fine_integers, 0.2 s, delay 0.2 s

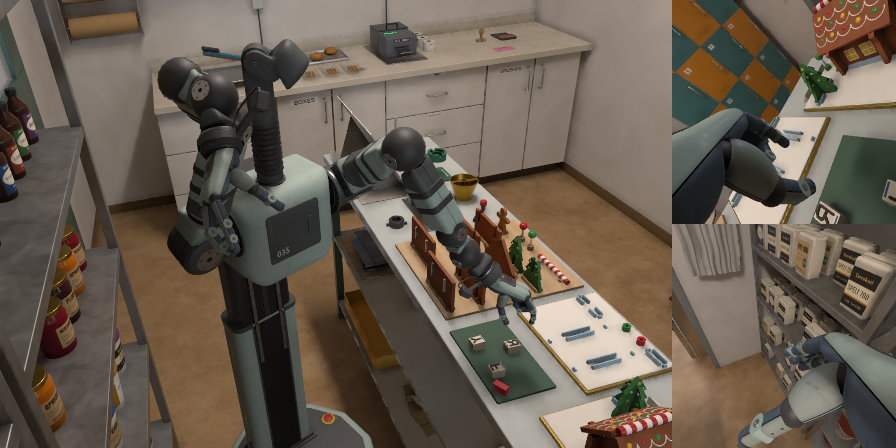R 483 -286 624, 60 29 -74, 26 -95 -16, 81, tips 13 -10 103, 18 89 104, 3 90 105, -11 90 102. L 534 321 124, 24 4 -97, -80 -55 -22, 28, tips 13 -12 104, 13 -67 105, 6 -37 62, -8 -34 56. Base. Camera 1103 -620 1048, -68 52 -53, 63 77 -6
48253,-28616,62384,-27098,-2844,-9795,8060,1252,-1034,10330,1776,8898,10428,330,8962,10528,-1056,8989,10218,53403,32065,12449,-26242,14040,-2935,2764,1257,-1173,10437,1277,-6690,10531,562,-3704,6230,-811,-3376,5594,0,0,0

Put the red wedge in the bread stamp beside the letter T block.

48248,-28620,62385,-27092,-2845,-9809,8060,1251,-1032,10330,1776,8896,10428,329,8961,10529,-1056,8988,10219,55710,26405,9770,-24698,18110,-1425,2774,1245,-1164,10435,1256,-6726,10529,564,-3634,6194,-810,-3379,5622,7,3,-4
